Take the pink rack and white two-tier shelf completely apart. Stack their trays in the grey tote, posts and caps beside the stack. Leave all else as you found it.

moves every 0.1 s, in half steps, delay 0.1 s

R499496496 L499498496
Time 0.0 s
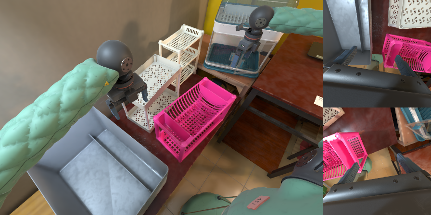C555 R598630412500600500577500563110e712573355 L468613327500600500577500563110e402578221

R501494496 L499494496
R502488498e489484506 L499488496e502494510
R502478498e489474508 L502480498e500484510
R501468496e489464508 L502470498e500476510
R501462496e489456508 L499462496e500470510
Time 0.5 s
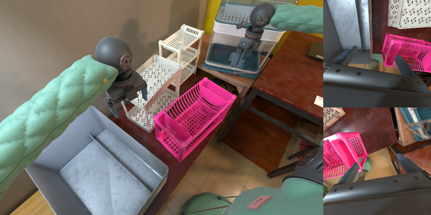C555 R598627412500600500577500563110e712571355 L468610327500600500577500563110e402576221

R499454496e489450506 L499454496e501464508
R499446496e489448504 L499448496e502460510
R501448496e489450506 L499450496e502462510
R501452496e489450506 L499452496e502462510
R499458496e489452508 L500458498e500464510
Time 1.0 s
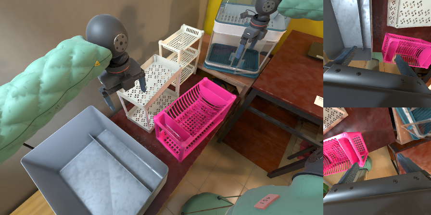C555 R598615412500600500577500563110e712560355 L468598327500600500577500563110e402565221

R499454496e489450508 L500456498e500462510
R501454496e489448506 L499454496e502462510
R501454496e489450506 L499456496e502464510
R501458496e489454508 L501460496e500466510
R500458498e489452508 L501458496e500464510
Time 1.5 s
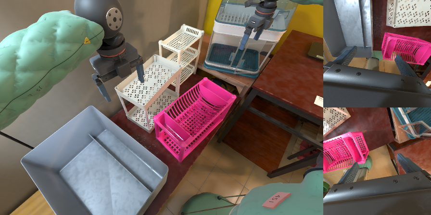C555 R598603412500600500577500563110e712548355 L468586327500600500577500563110e402554221

R500454498e487448508 L499454496e502462510
R501454496e489450506 L499456496e502462510
R501456496e489452508 L499458496e502464510
R501458496e489452508 L499458496e500466510
R499454496e487448508 L499454496e500462510
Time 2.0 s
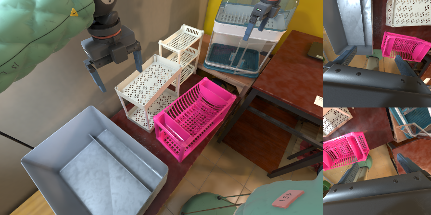C555 R598592412500600500577500563110e712537355 L468575327500600500577500563110e402542221

R499452496e487446508 L499454496e502460510
R501456496e489450508 L499458496e502464510
R501456496e489450508 L499456496e502462510
R501454496e489448508 L501454496e502462512
R501454496e487448508 L501456496e502462512
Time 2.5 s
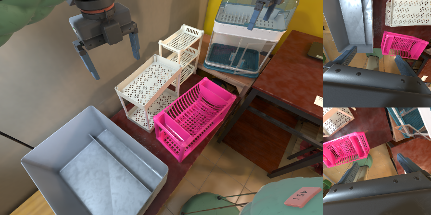C555 R598581412500600500577500563110e712526355 L467563327500600500577500563110e402531221

R501454496e487450508 L499456496e502462510
R499456496e487450508 L499458496e502464510
R499458496e487452508 L499460496e500466512
R501460496e489452508 L499462496e500466512
R501466496e490454510 L499466496e500466510
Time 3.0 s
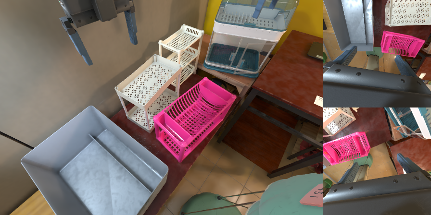C555 R598570412500600500577500563110e712514355 L468552327500600500577500563110e402519221

R501474496e488462510 L501474496e500476510
R501484496 L501484496e500490512
hold
hold
hold
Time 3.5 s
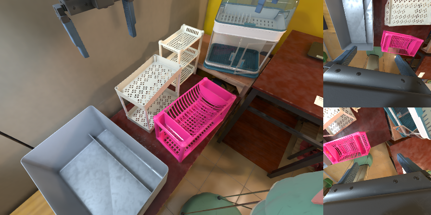C555 R598566412500600500577500563110e712508356 L468548327500600500577500563110e402513221

L499496496 B498496497
B492487492
B486477486
B481469480
B477461475
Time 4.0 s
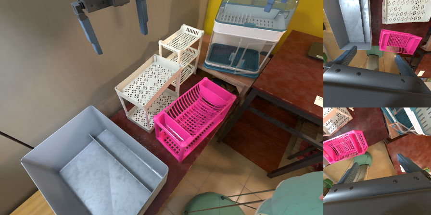C555 R610565412501600500579500561110e722509353 L477549331501600500579500561110e408513226

B475458473
B475458473
B476460474
B479465478
B485474483
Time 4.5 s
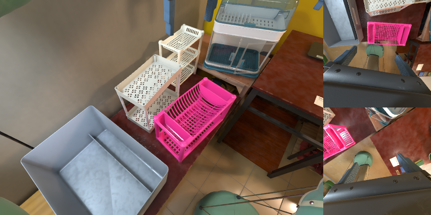C555 R658566412499600500585501553110e759508342 L518548345499600499585501553110e435513246

B490484489
hold
hold
hold
hold
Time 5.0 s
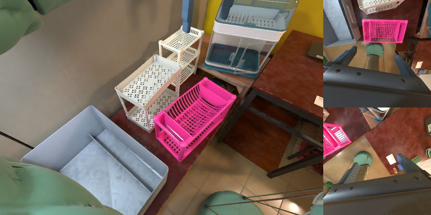C555 R667565411500600500586500551110e770506338 L524549347500600500586500551110e444514251

hold
hold
hold
hold
hold
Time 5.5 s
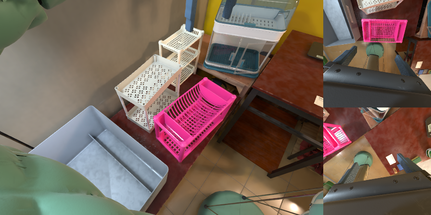C555 R669566411500600500586501551110e772509338 L527548347499600500586501551110e444513253

hold
L497498496
R504498497
R508500497 L506496497
R508502497500502502500
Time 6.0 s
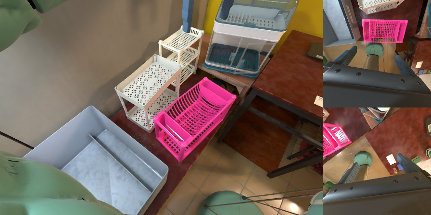C555 R667566411500600500586500551110e772508338 L525548347500600500586500551110e444513252

R506502497
R505502495500504502500
R507506495499504504500e499504504
R509510496499504504500
R512512498499504504500
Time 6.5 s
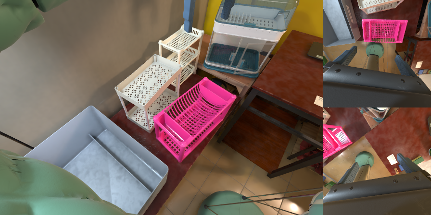C555 R670568411497600499587503548110e774512337 L526548347500600500586500551110e444513252

R512516498499506504500
R514518498499506506500e503516504
R514520498497506507500
R511520496497506507500
R508524497497506507500
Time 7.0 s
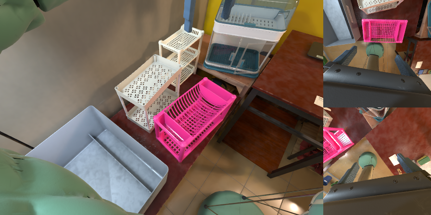C555 R673574412492600497590509544110e777519336 L526548347500600500586500551110e444513252

R506528497497506507500
R505530495497508507500
R503534495497508509500e506544509
R499536494496506509500e506554513
R495536495496504509500e503560518
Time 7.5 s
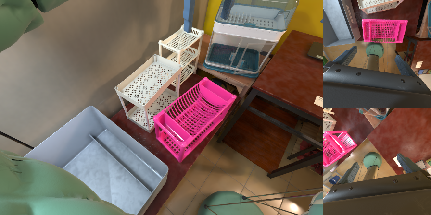C555 R674583412484599495591517537110e781528335 L526548347500600500586500551110e444514252

R491538494496504509500e500572522
R484540493496506509500e502582522
R476542492496504509500e499590527
R470542493496502509500e493594532
R466542492494502509500e488594535
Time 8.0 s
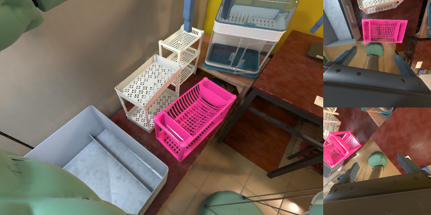C555 R669595412475596491591526532110e782540337 L526548347500600500586500551110e444513252

R460540493494502509500e484592535
R454538492496500509500e482592536
R449536489496500509500e474586539 Le504502511
R443536488496500509500e473582539
R428536486494498509500e462586549
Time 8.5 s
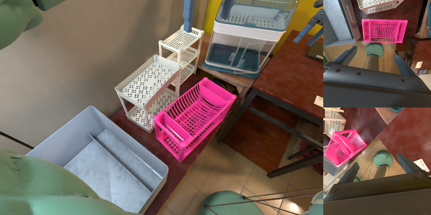C555 R659606411468594486589535530110e779557343 L526548347500600500586500551110e444513252

R424534485494496509500e455578553
R426530485495496507500e456564549
R423528481497496507500e452556549
R419522480497494507500e448550552
R421518478497494505500e444544553
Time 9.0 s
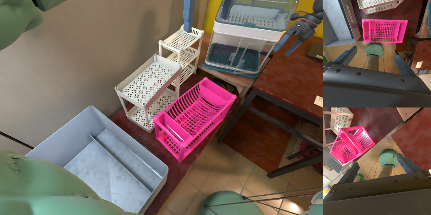C555 R637616407462590480585543531110e770573354 L526548347500600500586500551110e444513252

R418516476497492505500e442538553
R418512474498492502500e438532554
R418510472498492502500e435526554
R420508472498492502500e434520552
R422506471500492502500e434516550
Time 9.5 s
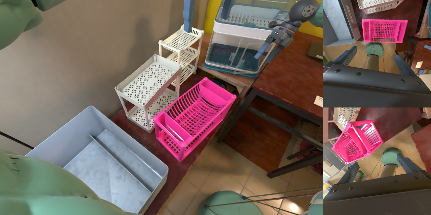C555 R615620401461588475581546536110e756580367 L526548347500600500586500551110e444513252

R421504467502490500500e428508553
R425502467502490500500e428500551
R425500467502490500500e428496550
R431498468504492497500e431494545
R435498465504492497500e430490543
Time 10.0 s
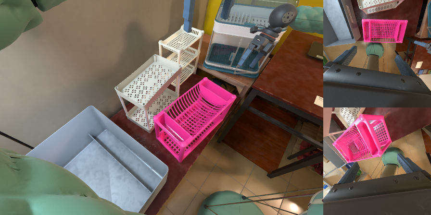C555 R594622393464589472578545544110e740580379 L526548347500600500586500551110e444513252

R441498468504490497500e432484541
R443498467506490497500e432482539
R448496471506492497500e435480534
R454496470505492495500e437478532
R458498471505494495500e440476529
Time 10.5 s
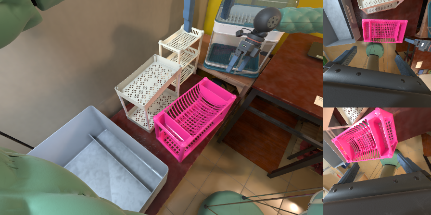C555 R579622385469591473575541552110e724575389 L526548347500600500586500551110e444513252

R461498473505494495500e440474527
R463496476507494495500e443474524
R468496477507494495500e445470522
R472498479505494495500e449470519
R476498482505494495500e454476516
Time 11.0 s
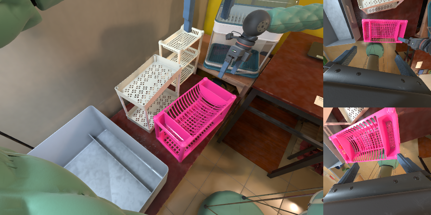C555 R569623379475594477574534558110e710566395 L526548347500600500586500551110e444513252

R479496483506496497500e458476514
R481498485506496497500e457480512
R483498487506496497500e461480511
R488498488506496497500e465482510
R490498490505498495500e467488508
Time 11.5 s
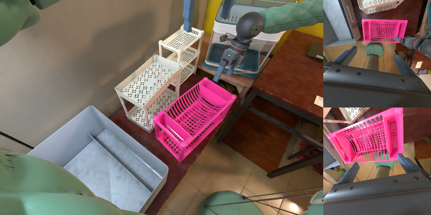C555 R564623375479596481572528563110e701558398 L526548347500600500586500551110e444512252

R490496492504498497500e471486507
R493498493504498497500e475488507 Le500508510
R495498493e474490505
R497500492
R497492496502500500500
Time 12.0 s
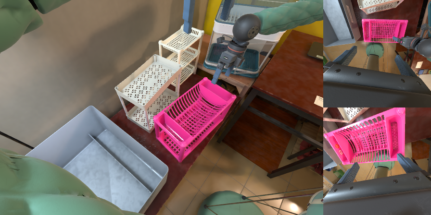C555 R562623374482597483572524565110e696554399 L526549347500600500586500551110e444513252

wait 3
R500498498
hold
R501496496
hold
hold
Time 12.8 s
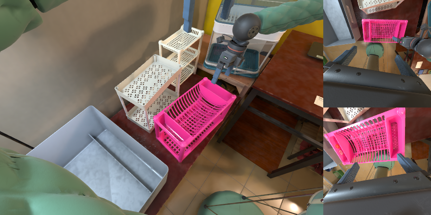C555 R562623373483597484572524565110e696553399 L526548347500600500586500551110e444513252

hold
R488506490500500500460 L498516486500500500460
R475518484500500500460 L495538472500498500460
R459532477500498500460 L491564459500494500460e478536480
R446542471500498500460 L489582449500492500460e474540470
R446554469500500502460 L488590443500490500460e474546466
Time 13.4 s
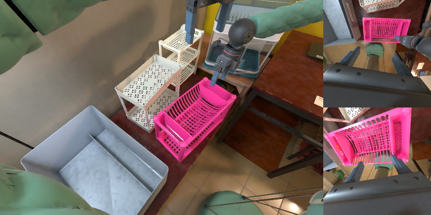C555 R557627371483597483572524566070e689555400 L525557342500600500585501553082e442517249

R452566468500500502460 L489594441500488500475e473554464
R461568473502500502469 L492594443500488500500e475552464
R472568479 L492594445500488500500
R485552486 L494592446500488500500
R492540489e476524500 L494596446500488500500
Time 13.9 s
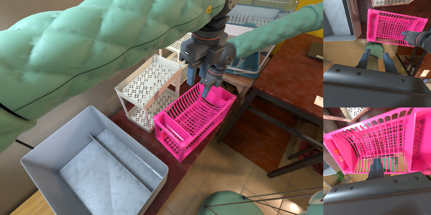C555 R545644364482597484571524566000e675564402 L521582327500600500579500561039e435529237

R497518496 L495596450500488500500
L494596456500488500500e487550474
L495598460500488502500e488552478
L496598464500488502500e491556483
L498604468500488500500e494556487
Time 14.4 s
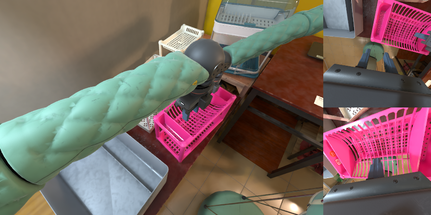C555 R543650363482597484571524566000e672566401 L519610315499600500571500570039e430543227

L497604474500488500500e497552494
Re492506499 L498604480500488500500e498556498
L500598486500490500500e499552504
L502580489500494500500
L503556495
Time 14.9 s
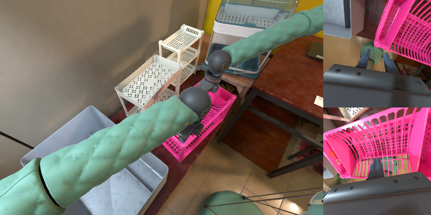C555 R543650363482597484571524566000e672567401 L518639308500600500563501577039e429557224

L502524500
hold
hold
hold
hold
hold
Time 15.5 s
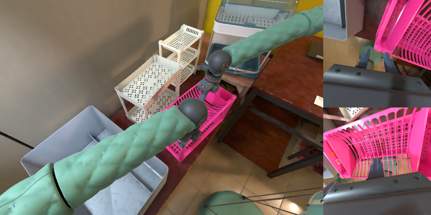C555 R543650363482597484571524566000e672567401 L518647308500600500563500578039e429562224

R504498499 L504496499
R506498499 L506496499
L506496499
R504496499
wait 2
R500514498
R495532495
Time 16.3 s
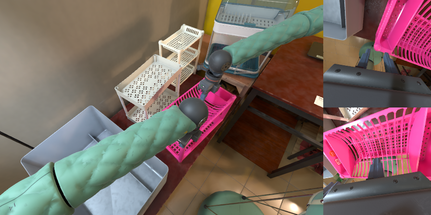C555 R544650363482597484571524566000e673567401 L518646308500600500563500578039e429562225

R492552491498500500500
R488564488e467540496 L504500499
R488566488e469540495 L502512500
R492554491e473536495 L502524502
R497544492e479530496 L502530502500498500500
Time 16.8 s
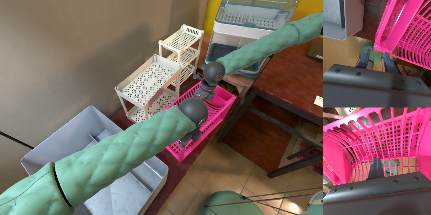C555 R540664361482597483571525566000e668574401 L518648308500600500563500578039e429562225

R499530496 L502530500
R502524498 L504528499
R504524497 L504522499
R504526497
hold
